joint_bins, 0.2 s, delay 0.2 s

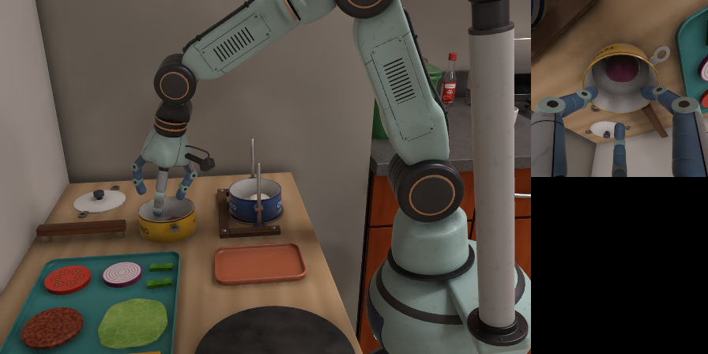R joints 1 5 107 -7 44 -33, 472 -30 72, 23 -9 -97, 78 61 13, 71, tips 0 -44 147, 38 22 147, -37 22 146. Torso joints 175. Base. Camera 230 860 510, 3 -91 -40, -100 -3 -1

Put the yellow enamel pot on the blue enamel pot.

130 134 114 137 152 135 217 128 122 128 133 131 128 123 131 128 128 128 128 128
